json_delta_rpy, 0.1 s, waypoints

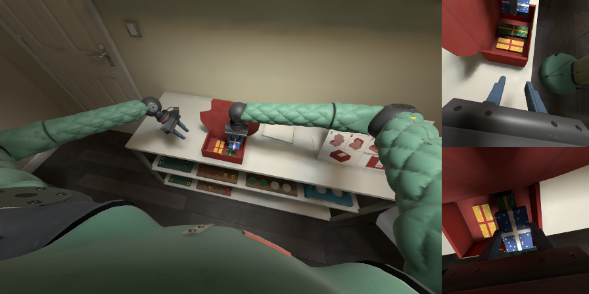R 638 50 113, 0 -1 -100, 1 -100 1, 58. L 598 322 153, 5 -58 -81, -100 4 -9, 40. Base. Head 12 54. Camera 134 22 760, 56 12 -82, 21 -98 0

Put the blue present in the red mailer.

{"right": {"position": {"x": -0.1, "y": 15.4, "z": -54.0}, "rotation": {"roll": 0.4, "pitch": 0.0, "yaw": 1.6}, "grip": 0.49}, "left": {"position": {"x": 0.0, "y": -1.0, "z": 0.3}}, "base": {"forward": 0.0, "left": 0.1, "turn_left": 0.1}, "head": {"pan": 0.6, "tilt": -1.0}}
